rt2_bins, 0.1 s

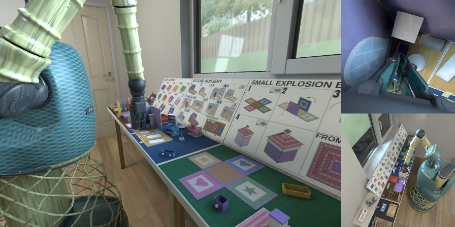R 382 158 32, -6 17 -98, 47 -86 -18, 6. Camera 567 -686 304, -2 97 -24, 100 1 -5

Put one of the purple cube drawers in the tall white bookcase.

0 129 128 127 128 128 128 246
